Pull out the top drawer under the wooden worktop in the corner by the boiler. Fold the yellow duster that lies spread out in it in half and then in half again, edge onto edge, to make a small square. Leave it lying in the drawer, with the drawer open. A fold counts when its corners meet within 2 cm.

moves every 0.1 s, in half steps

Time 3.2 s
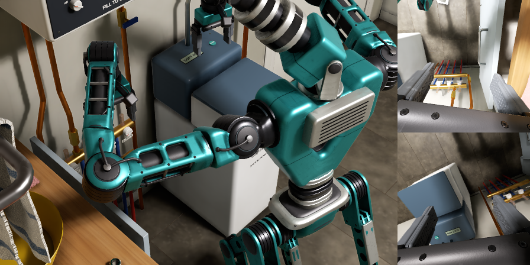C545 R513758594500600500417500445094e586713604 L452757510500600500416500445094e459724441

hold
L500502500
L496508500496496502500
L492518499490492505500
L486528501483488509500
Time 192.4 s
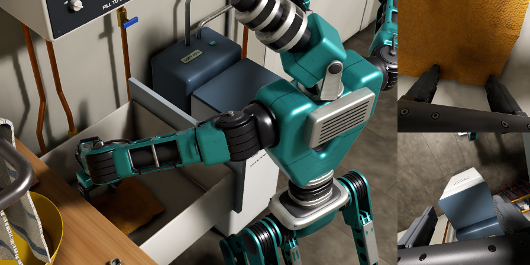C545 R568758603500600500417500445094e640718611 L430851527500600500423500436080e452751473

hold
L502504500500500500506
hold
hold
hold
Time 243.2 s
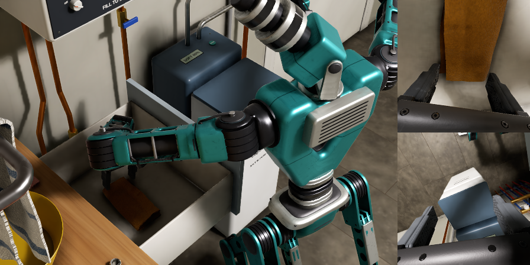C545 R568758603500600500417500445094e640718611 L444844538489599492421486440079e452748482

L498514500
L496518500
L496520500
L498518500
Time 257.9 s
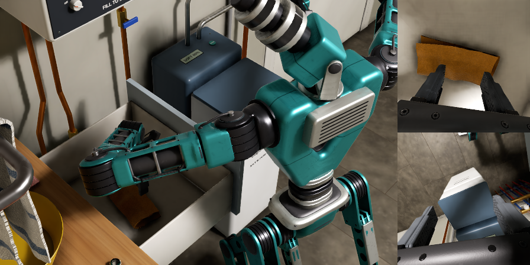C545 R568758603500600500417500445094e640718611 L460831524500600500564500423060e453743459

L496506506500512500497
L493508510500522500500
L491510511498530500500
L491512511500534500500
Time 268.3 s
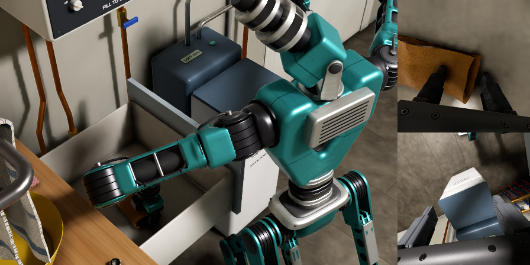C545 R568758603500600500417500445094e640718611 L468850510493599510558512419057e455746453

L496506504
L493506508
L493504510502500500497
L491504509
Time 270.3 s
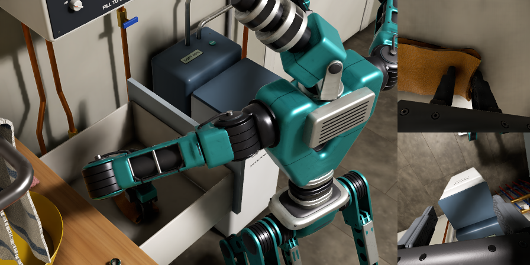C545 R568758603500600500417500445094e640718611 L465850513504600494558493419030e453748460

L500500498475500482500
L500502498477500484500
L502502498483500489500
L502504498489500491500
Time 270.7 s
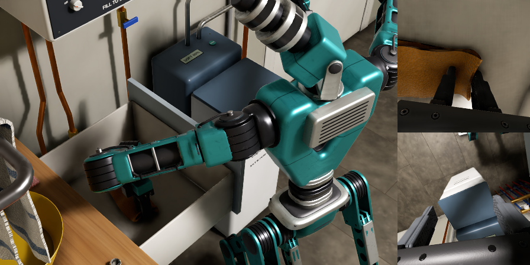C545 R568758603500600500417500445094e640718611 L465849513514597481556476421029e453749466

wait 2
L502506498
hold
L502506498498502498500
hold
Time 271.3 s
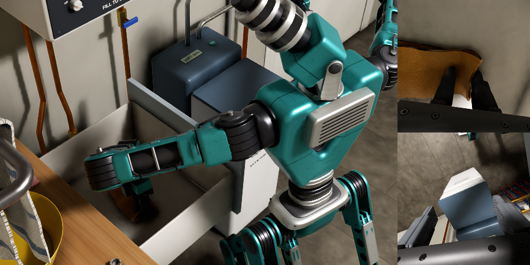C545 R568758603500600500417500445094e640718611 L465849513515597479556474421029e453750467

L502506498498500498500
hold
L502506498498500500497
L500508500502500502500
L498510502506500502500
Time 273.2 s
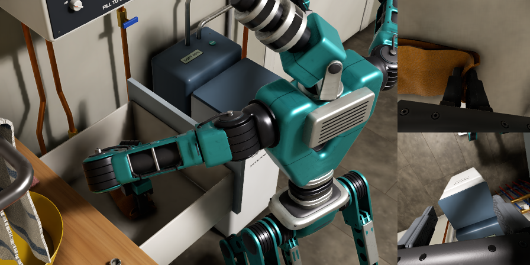C545 R568758603500600500417500445094e640718611 L464848516510598486557483419013e453749465

L493474508
L491472513
L487472517500500500497
L489476517
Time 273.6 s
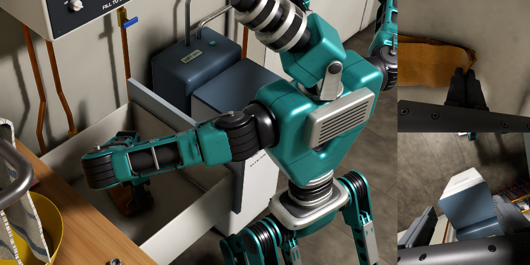C545 R568758603500600500417500445094e640718611 L462842519510598485557482420007e452746466

L491482513500500500497
L495492508
L498498502
hold
hold
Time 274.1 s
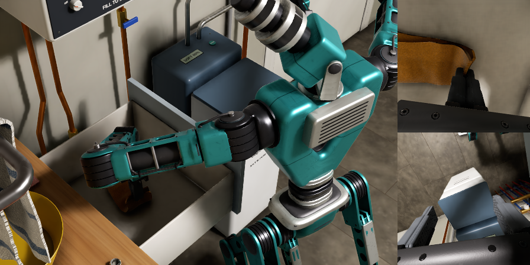C545 R568758603500600500417500445094e640718611 L461840520510598485557482419005e452746466

L493498510500500498508
L485496521498500498500
L480494531496500498508
L476492534496500498500
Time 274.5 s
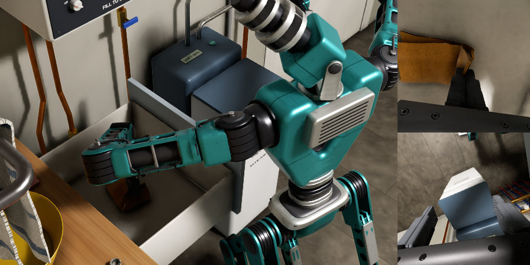C545 R568758603500600500417500445094e640718611 L458839524512598484557480420006e452746470

L473498536496500498500
L475504536494500496500
L478510535494500496500
L478514531496500498500
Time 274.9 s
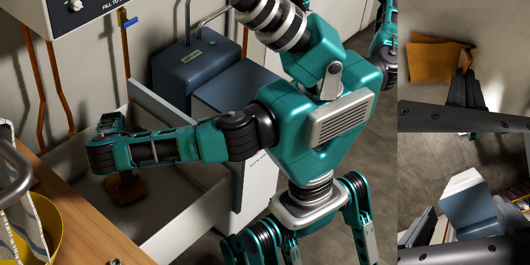C545 R568758603500600500417500445094e640718611 L452839532515597480556475421006e452749480

L482516523496500498500
L487514517496500498500
L493508510
hold
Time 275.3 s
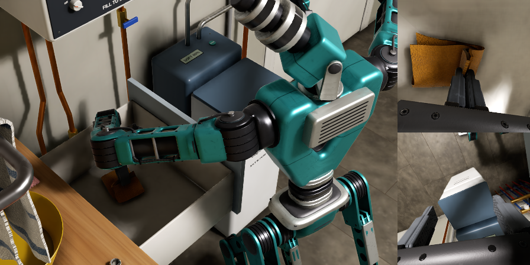C545 R568758603500600500417500445094e640718611 L449842536516596477555472421006e453752486

L500500500500500500500
hold
hold
L500488500e496486502
L502476498e494482496
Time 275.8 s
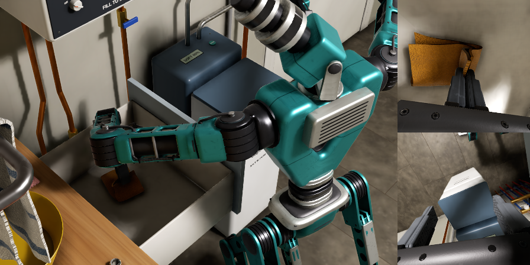C545 R568758603500600500417500445094e640718611 L449840536516596478555473421006e453751486

L502468498
L502464498
L502460500
L504462500
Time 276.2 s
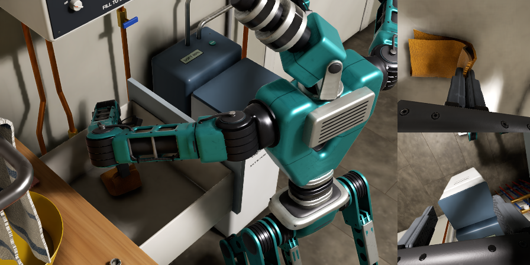C545 R568758603500600500417500445094e640718611 L450832536516596478556473421006e452747483

L504466498
L502474498
L500486500
hold
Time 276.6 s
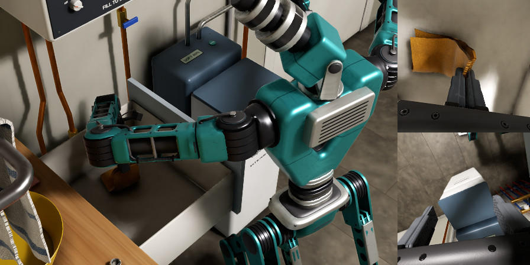C545 R568758603500600500417500445094e640718611 L450828536516596478555473421006e451745481

hold
L507502490502500500500
L515508481504500502500
L524514468508500507500
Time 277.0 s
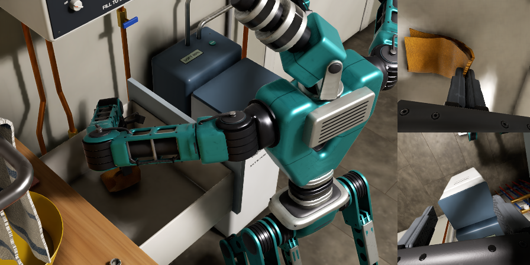C545 R568758603500600500417500445094e640718611 L452829533514597480556475421006e451744478

L529518458510500507500
L531522456512500507500
L531528456511500509500
L531532458511500509500
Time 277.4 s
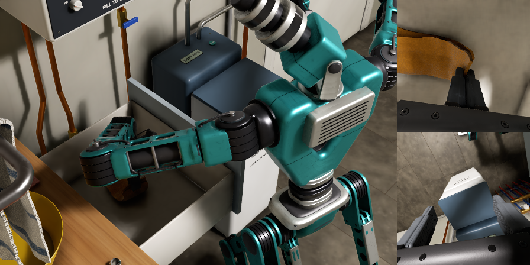C545 R568758603500600500417500445094e640718611 L459834523508599488557486419006e451744466

L529534460512500507500
L529532462512500507500
L529532462513500509500
L524528466513500509500
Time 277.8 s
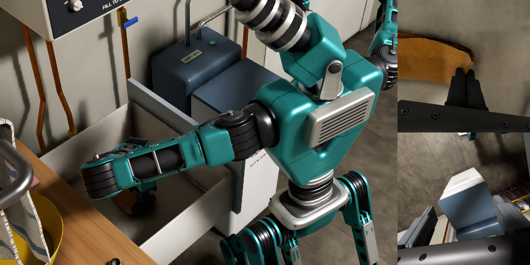C545 R568758603500600500417500445094e640718611 L466841514502600498558497418006e453744457

L520524467512500507500
L520524469510500507500
L522522471509500509500
L518518475509500509500
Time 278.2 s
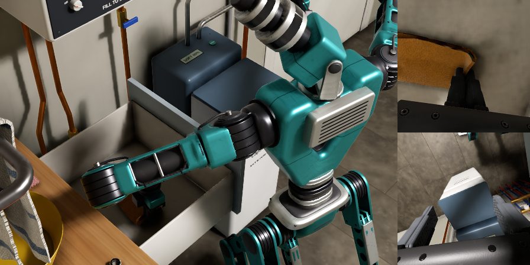C545 R568758603500600500417500445094e640718611 L470846508497600505558506418006e455744452

L513512481508500505500
L507506490504500502500
hold
L500500500
hold
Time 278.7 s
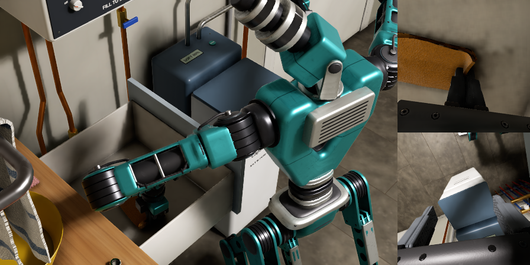C545 R568758603500600500417500445094e640718611 L472848506494599508557510419006e456744450

L500500500500500500510
L502500498
L504498494500500500518
L505498492
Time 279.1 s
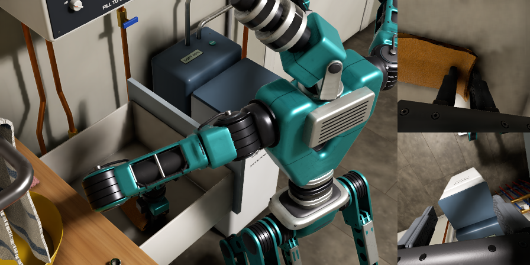C545 R568758603500600500417500445094e640718611 L472847505494600508557510419027e456744449

L505498492500500500511
L507498492
L507498492
hold
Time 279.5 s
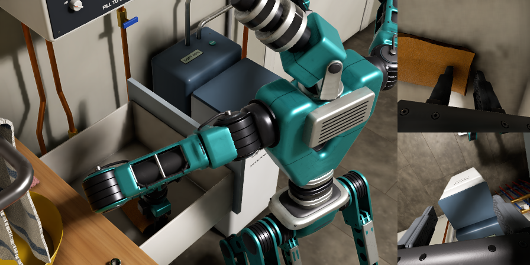C545 R568758603500600500417500445094e640718611 L474847504494599508557510419036e456743448

L500498498500500500505
L500490500
L500480502498500498510
L498466504496500498500
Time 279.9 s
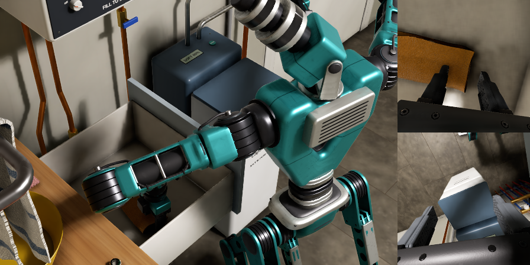C545 R568758603500600500417500445094e640718611 L474845503495600508557509419050e457742447

L493456510496500498516
L486456523494500496500
L479460537492500495520
L477464543492500495500e488498527
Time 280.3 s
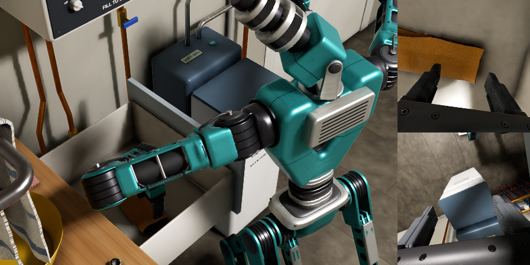C545 R568758603500600500417500445094e640718611 L470834509498600503558503418079e456740447

L479468543494500496510e488498529
L484476533496500496500e491496521
L489486519
L493494508
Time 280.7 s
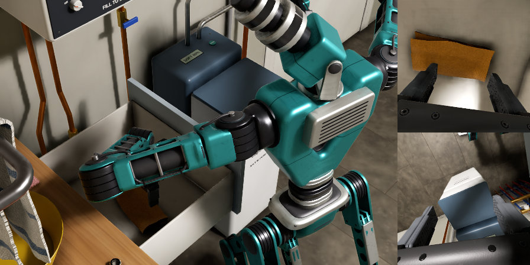C545 R568758603500600500417500445094e640718611 L467830515500600500558500418085e454739452

L500498502
hold
L500500500
L500502500500500500497
L502508494
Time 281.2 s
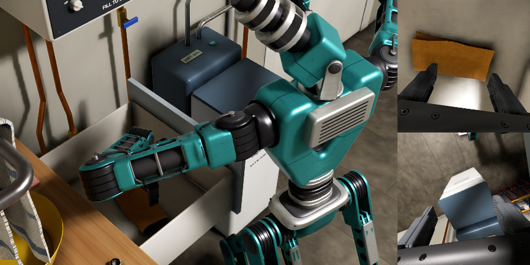C545 R568758603500600500417500445094e640718611 L467829516500600500558500418085e454739452

L507516486502500502489
L514530475506500504500
L520542467510500507487
L525546462512500507500
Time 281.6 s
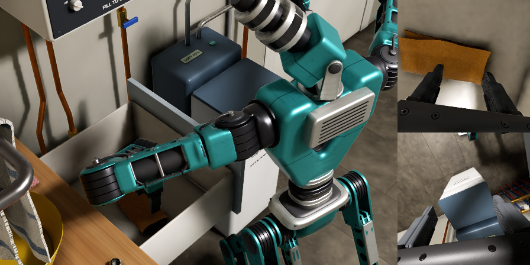C545 R568758603500600500417500445094e640718611 L469835512498600503558504418067e455740449

L523546463510500507494
L516534473508500507500
L511520485
L505508490
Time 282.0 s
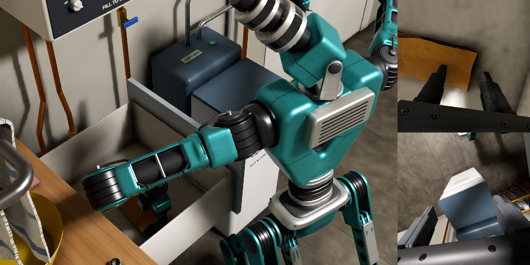C545 R568758603500600500417500445094e640718611 L473843505493599510557512419056e456741447

L500502498
hold
L500500500
L500502500
L500510500
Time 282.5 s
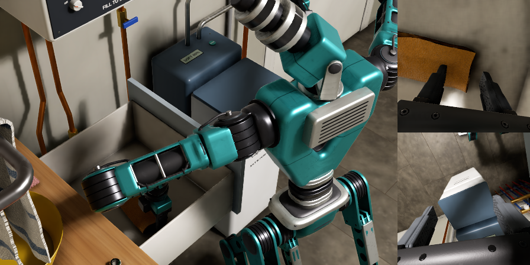C545 R568758603500600500417500445094e640718611 L474844504493599510557512419056e456742447

L500520500
L500528500
L500530500500500500495
L498522502
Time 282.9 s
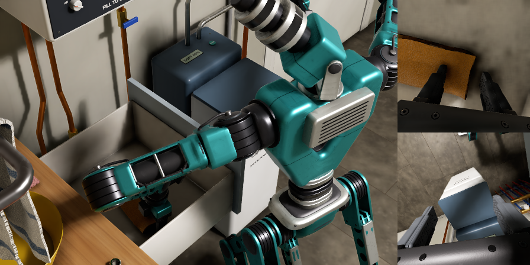C545 R568758603500600500417500445094e640718611 L474849504493599510557512419056e456745450

L498512504500500500488
L498506506
L498506504
hold
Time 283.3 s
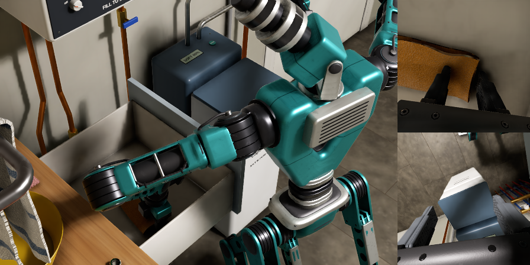C545 R568758603500600500417500445094e640718611 L473851505493599510557512419044e456746451

hold
L496504504500500500497
hold
L496504504500500500497
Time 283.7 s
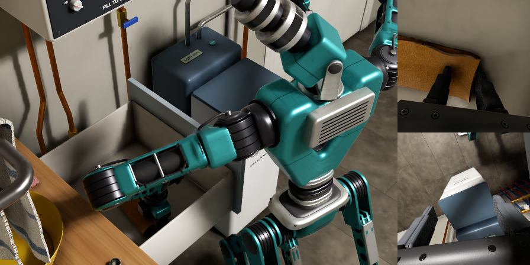C545 R568758603500600500417500445094e640718611 L473851506493599510557512419041e456746451

L496504504
L496504504498500500497
L496504504
L496504504500500500497
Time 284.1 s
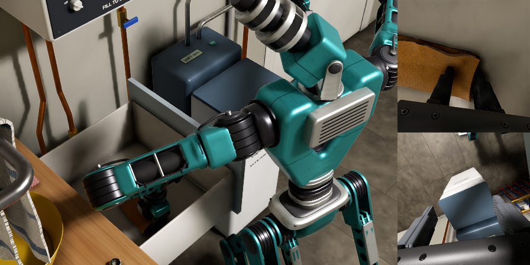C545 R568758603500600500417500445094e640718611 L472850506493599510557512419035e455746451

L496504504
L498504502498500500497
L496504504
L498504502500500498497
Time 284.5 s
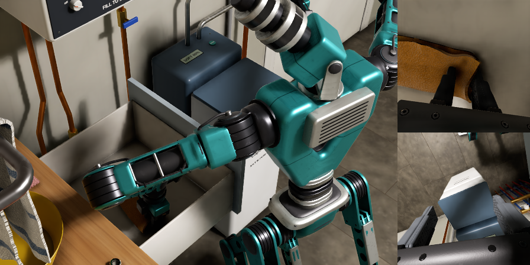C545 R568758603500600500417500445094e640718611 L472850507493599510557512419029e455746452

hold
hold
L498504500498500500497
hold
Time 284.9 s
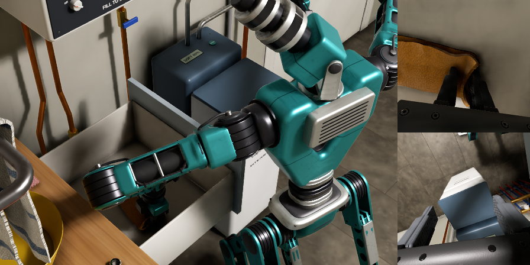C545 R568758603500600500417500445094e640718611 L472850508493599510557512419023e455746452

L498504502498500500497
hold
L498504502500500500497
L496504504
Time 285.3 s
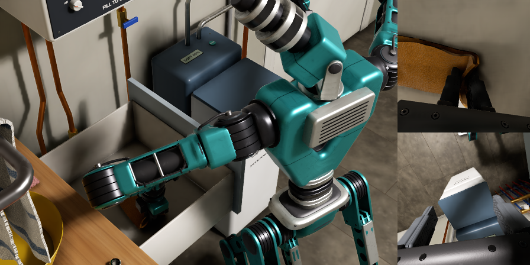C545 R568758603500600500417500445094e640718611 L471850508493599510557512419018e455746452

L496504504500500500497
L496502504
L496502504500500500497
L496504504
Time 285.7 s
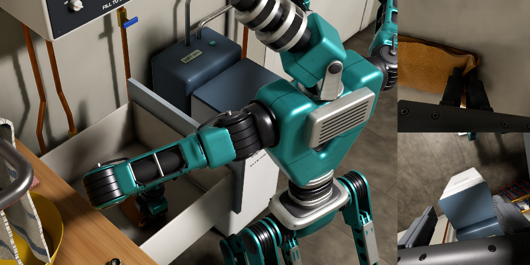C545 R568758603500600500417500445094e640718611 L471850509493599510557512419014e455746452

L498504504500500500497
L498502502
hold
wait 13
L500504498498500500506
